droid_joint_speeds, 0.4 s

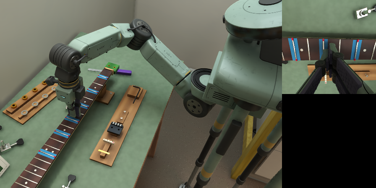R joints 17 116 -77 92 -64 101 78, 632 282 1025, 0 0 -100, 5 -100 0, 0. Torso joints 607. Base. Camera 235 775 1750, 21 -67 -71, -92 -38 9

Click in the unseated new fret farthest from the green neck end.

[0.38, -0.04, 0.12, 0.25, 0.02, 0.00, -0.11, 1.00, 0.001, 0.000, 0.000, 0.000]
